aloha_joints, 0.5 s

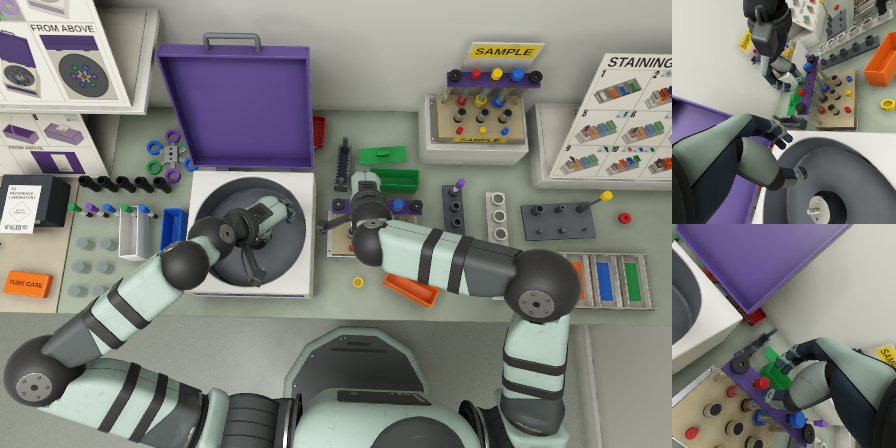R joints 133 -2 64 97 63 -3 8, 500 46 180, -1 1 -100, 100 1 -1, 30, tips 13 18 104, 20 60 105, 6 61 105, -8 34 55. L joints 151 62 51 127 52 -15 -57, 427 203 213, -1 -1 -100, -78 62 0, 36, tips 12 -15 104, 20 -63 106, 5 -64 106, -8 -34 55. Torso joints 666. Base. Camera 228 81 1036, 25 1 -97, 4 -100 0
[2.631, 1.078, 0.898, 2.220, 0.913, -0.256, -1.002, 0.45, 0.012, -0.015, 0.104, 0.020, -0.063, 0.106, 0.005, -0.064, 0.106, -0.008, -0.034, 0.055, 2.316, -0.040, 1.125, 1.686, 1.098, -0.055, 0.139, 0.37, 0.013, 0.018, 0.104, 0.020, 0.060, 0.105, 0.006, 0.061, 0.105, -0.008, 0.034, 0.055, 0.666, 0.000, 0.000, 0.000]

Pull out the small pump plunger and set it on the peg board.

[2.631, 1.078, 0.898, 2.220, 0.913, -0.257, -1.003, 0.44, 0.012, -0.014, 0.104, 0.020, -0.063, 0.106, 0.005, -0.064, 0.106, -0.009, -0.034, 0.055, 2.303, -0.052, 1.118, 1.682, 1.092, -0.041, 0.148, 0.37, 0.012, 0.018, 0.104, 0.020, 0.060, 0.105, 0.006, 0.061, 0.105, -0.008, 0.034, 0.055, 0.666, 0.000, 0.000, 0.000]
